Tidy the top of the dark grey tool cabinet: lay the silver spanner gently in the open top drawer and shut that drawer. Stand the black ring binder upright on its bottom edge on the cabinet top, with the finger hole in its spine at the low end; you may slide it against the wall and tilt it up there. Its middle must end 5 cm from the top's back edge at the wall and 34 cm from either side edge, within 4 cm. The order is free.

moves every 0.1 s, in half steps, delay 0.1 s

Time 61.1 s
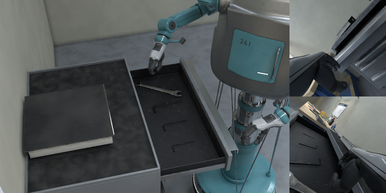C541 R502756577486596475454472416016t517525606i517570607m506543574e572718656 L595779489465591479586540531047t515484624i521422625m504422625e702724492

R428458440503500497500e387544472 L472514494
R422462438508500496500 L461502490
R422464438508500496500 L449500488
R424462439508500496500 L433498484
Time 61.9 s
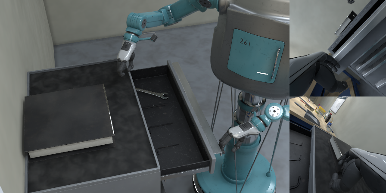C541 R472739553492599485452483414016t517525606i517570607m506543574e524721640 L571780484465591479586540531045t515484624i521422625m504426625e682732489

R437436452511498493500 L400498477e402502488
R440434455511500493500 L406498479m500492501
R445436459511500493500 L411498481m500492501
R452440463510498495500 L421496482
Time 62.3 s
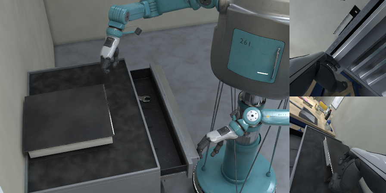C541 R459725543497600494452494412016t517525606i517570607m506543574e502705630 L550781479465591479586540531046t515484624i521422625m504423625e661733486

R458448470510500497500e460452447 L435496485m500493501
R459454472508500496500e472492430 L445498489
R458452468508498495500e476502415 L448500490
R454444462508498495500 L448500490
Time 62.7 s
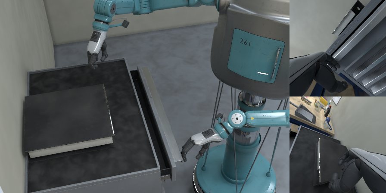C541 R449715537501600502453503412016t517525606i517570607m506543574e492694617 L536780476465591479586540531048t515484624i521422625m504421626e647732487

R448438460510500495500 L448500490m500496500
R445432459512500496500 L455500490m500497500
R444430456512498496500 L458500491
R451436459512498496500 L465500492m500498501
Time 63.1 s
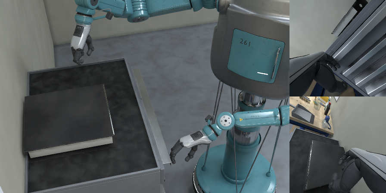C541 R438701529507599511454513412016t517525606i517570607m506543574e487688594 L526780474465591479586540531048t515484624i521422625m504421625e636729489

R459446466510498497500 L469500493
R475466480504500499500 L476500496m500501500e470482502
R490486492 L480500497m500499500
R492502497501500503500 Lm501496500
